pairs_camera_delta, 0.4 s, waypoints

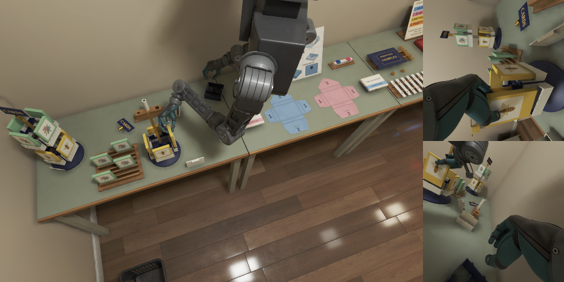R -8 -381 1508, -25 47 85, -97 -7 -24, 24, tips 15 27 124, 24 66 125, 6 66 126, -10 40 66. L -216 -56 1294, 18 97 18, 97 -20 10, 10, tips 15 -33 124, 23 -58 125, 6 -58 125, -10 -43 56. Base. Camera 1311, -1 -47 -88

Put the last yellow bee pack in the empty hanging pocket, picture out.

R: position x=+0 y=+0 z=+0 rotation rx=+0.0 ry=+0.0 rz=+0.0 grip=+1 thumb thumb_x=+0 thumb_y=-1 thumb_z=+0 index index_x=+0 index_y=-1 index_z=+0 middle middle_x=+0 middle_y=+0 middle_z=+0 ring ring_x=-1 ring_y=+0 ring_z=+0 | L: position x=-2 y=+1 z=+4 rotation rx=-1.3 ry=+1.0 rz=+2.6 grip=-10 thumb thumb_x=+2 thumb_y=-13 thumb_z=-4 index index_x=-2 index_y=+10 index_z=-4 middle middle_x=+0 middle_y=+3 middle_z=-2 ring ring_x=+0 ring_y=+0 ring_z=+0
